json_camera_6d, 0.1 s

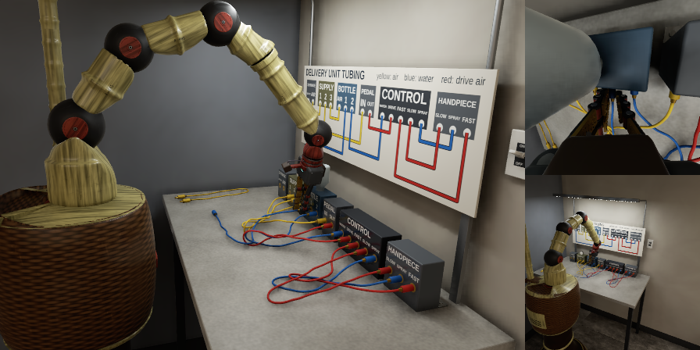R 129 106 1374, -12 82 56, 30 57 -76, 13. Base. Camera 516, 2 -97 -26
{"arm": {"position": [0.129, 0.106, 1.374], "rotation": [0.945, -0.079, 0.318, 0.305, 0.572, -0.762], "gripper": 0.013}, "base": [0.000, 0.000, 0.000]}

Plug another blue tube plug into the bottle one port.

{"arm": {"position": [0.138, 0.105, 1.376], "rotation": [0.945, -0.080, 0.317, 0.304, 0.572, -0.762], "gripper": 0.000}, "base": [0.000, 0.000, 0.000]}
